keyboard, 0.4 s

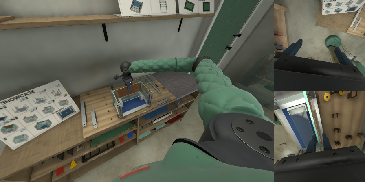R -77 541 598, 0 100 0, -46 0 89, 22. L -731 102 35, 0 100 0, 89 0 45, 110. Base. Head -27 43. Camera 1536, 0 69 72, 100 0 0

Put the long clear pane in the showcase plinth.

R> a8 r58 w16 z16
